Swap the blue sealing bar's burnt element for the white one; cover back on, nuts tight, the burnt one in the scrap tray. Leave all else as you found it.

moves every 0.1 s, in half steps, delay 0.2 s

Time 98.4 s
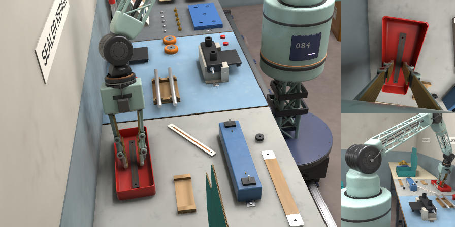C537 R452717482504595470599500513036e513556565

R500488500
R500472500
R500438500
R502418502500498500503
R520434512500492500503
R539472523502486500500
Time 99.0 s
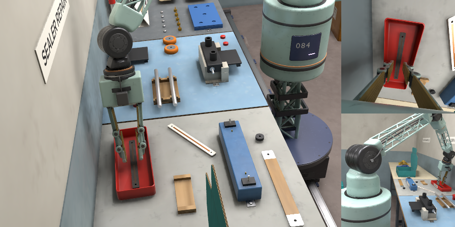C537 R452709482504595470599500513036e514552567

R563492536504478499500
R580488544504472499500
R587486549504468499500
R587494549504468497500
R587504549504468497500
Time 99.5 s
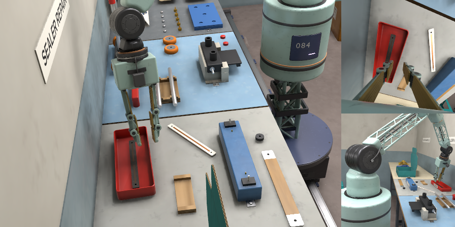C537 R466701490507596472595502530039e521539571

R585516547504468497500
R585524547503468496500
R583526548503470496500
R570522541501474496500
R552518529501480496500
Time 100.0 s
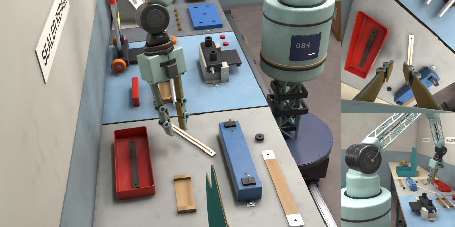C537 R488704503514596476584502555039e528529574

R528514514503488496500
R513510504
hold
hold
hold
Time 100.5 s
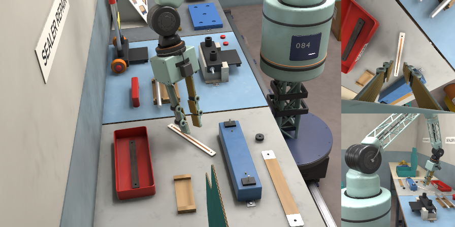C537 R497707508518596478576501565039e530528573

hold
hold
R500516500
R500532500
R500544498
R500542498498500500500
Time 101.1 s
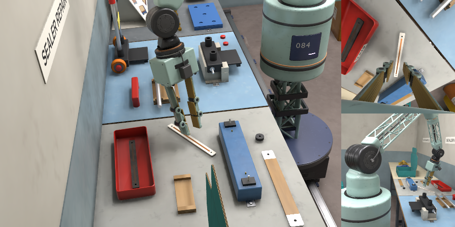C537 R497709508518596479576500565039e529529573

R500534500
R500520500
R500506500
hold
hold
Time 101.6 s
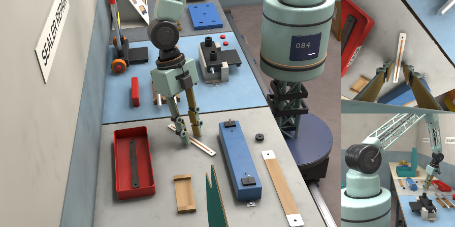C537 R497717508519596478576500565039e526536569

R500500500500500500470
hold
hold
hold
hold
hold
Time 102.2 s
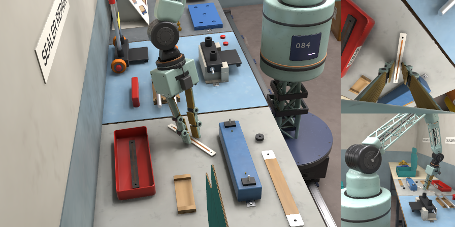C537 R497718508519596478576500565022e526536569

hold
hold
R500484502
R500462502
R500432500
R502416498
